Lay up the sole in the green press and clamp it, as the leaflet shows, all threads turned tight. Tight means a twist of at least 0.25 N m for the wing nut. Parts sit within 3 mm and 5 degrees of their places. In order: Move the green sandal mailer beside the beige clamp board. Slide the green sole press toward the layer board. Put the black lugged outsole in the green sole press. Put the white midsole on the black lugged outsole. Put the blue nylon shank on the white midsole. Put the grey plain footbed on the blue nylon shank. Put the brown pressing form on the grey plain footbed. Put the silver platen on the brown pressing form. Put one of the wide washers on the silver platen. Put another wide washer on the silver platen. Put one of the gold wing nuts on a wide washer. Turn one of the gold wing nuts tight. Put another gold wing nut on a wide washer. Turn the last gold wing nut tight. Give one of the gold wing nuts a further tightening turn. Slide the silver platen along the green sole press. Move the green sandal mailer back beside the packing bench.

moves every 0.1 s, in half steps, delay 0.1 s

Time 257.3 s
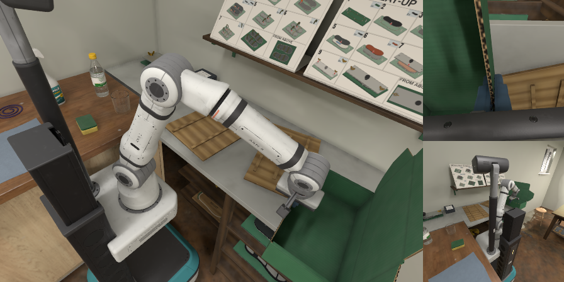C542 R569646352521594527420501560003e476559372

R394488557498456502500
R396490560498454502500
R396490562500454502500
R399490564500454502500
R403490569500454500500
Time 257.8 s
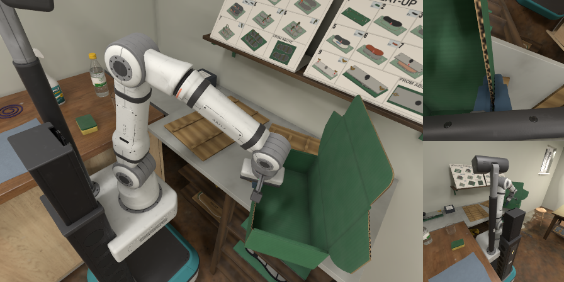C542 R542643366508595531403501525003e457553381

R408490575502454500500
R413492582502456500500
R424494589502456500500
R432494596500458500500
R441494602500458500500
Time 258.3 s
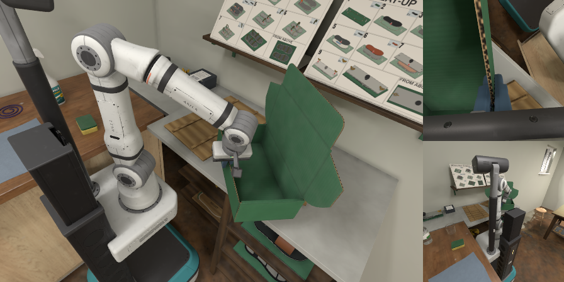C542 R519641385496595532401500485003e437553388

R447496604502460500500
R452496607502460500500
R454496607502462500500
R452498607504464499500
R450498607504468500500
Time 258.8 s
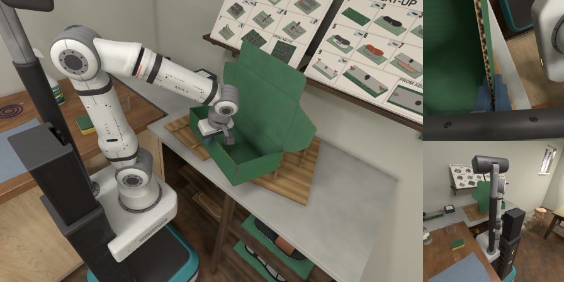C542 R506640411484595527413499451003e427554384

R447498604504474500500
R443498602504478500500
R437500599506482501500
R435500599504486500500
R431500598504490500500
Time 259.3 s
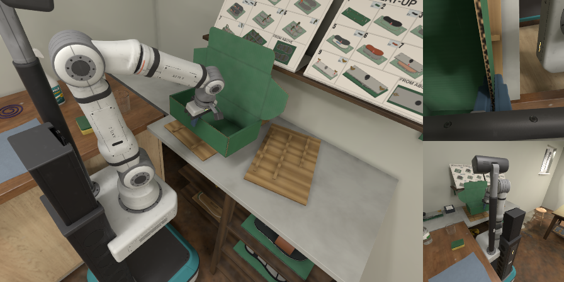C542 R491641437478595524426500433003e429554377

R430500596504494500500
R426500592
R424502591
R422502591
R422502591
